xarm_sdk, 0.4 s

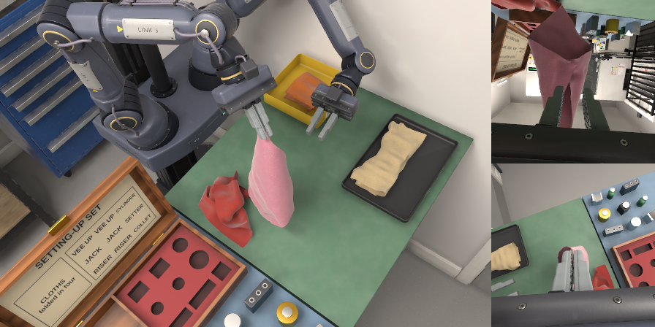R 527 -150 394, 55 -16 -82, -27 -96 0, 2. L 535 30 202, 7 -98 -21, 100 7 0, 24. Camera 889 -548 1091, -41 38 -83, 78 62 -10
right.set_servo_cartesian([526.6, -150.3, 394.1, -180.0, -35.1, -15.9])
right.set_gripper_position(15)
left.set_servo_cartesian([534.9, 30.2, 202.0, -179.7, 78.1, 94.4])
left.set_gripper_position(184)

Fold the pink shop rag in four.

right.set_servo_cartesian([528.7, -152.3, 394.8, -180.0, -35.0, -3.2])
right.set_gripper_position(0)
left.set_servo_cartesian([534.8, 30.4, 202.0, -179.7, 78.1, 94.4])
